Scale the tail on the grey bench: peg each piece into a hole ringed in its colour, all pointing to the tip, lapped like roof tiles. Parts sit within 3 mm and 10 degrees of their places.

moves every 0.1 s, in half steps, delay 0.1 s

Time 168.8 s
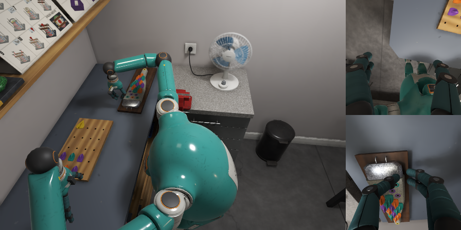C547 R412726500500599510402498518013t500484645i512514646m488515647e488666509 L414681324499600500498500600126t500575645i512426647m488426647e440658263

R443500415
R443500415
R441500417500498500500e419492472
R443500415
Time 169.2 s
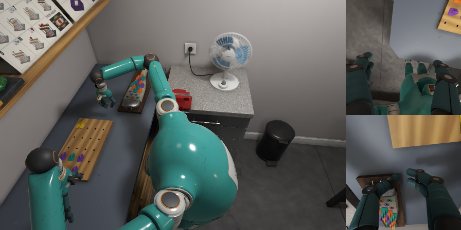C547 R398726479500599510402498518013t500484645i512514646m488515647e466665504 L414681324499600500498500600126t500575645i512426647m488426647e440658263

R443498415
R443500415
R443500415
R443502415500498500500
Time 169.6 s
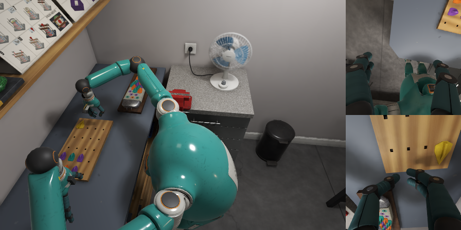C547 R387726462500599510402498517013t500484645i512514646m488515647e452664497 L414681324499600500498500600126t500575645i512426647m488426647e440658263

R444502417e430494439
R443500415
R443498415
R443500415
